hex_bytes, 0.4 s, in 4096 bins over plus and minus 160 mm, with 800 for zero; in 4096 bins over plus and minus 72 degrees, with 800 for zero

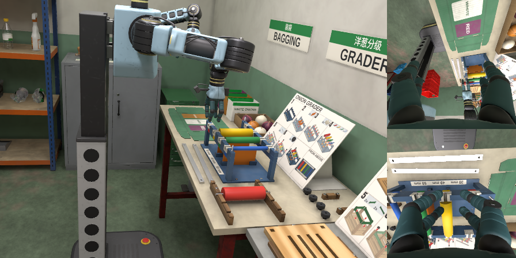R 123 439 1345, 0 100 0, -20 1 98, 30, tips 19 -23 131, 19 23 131, -19 23 131, -19 -23 131. L 11 260 1729, 0 92 -39, 100 0 -1, 112, tips 19 66 131, 19 -66 131, -19 -66 131, -19 66 131. Base. Camera 620, 3 35 94, 100 -10 0

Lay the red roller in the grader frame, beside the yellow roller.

79442568C7FE7FF7F881180079A8008008658008008647FF8007978018077FD7FF8008008000008008008008008008008008008008008008007FD804800
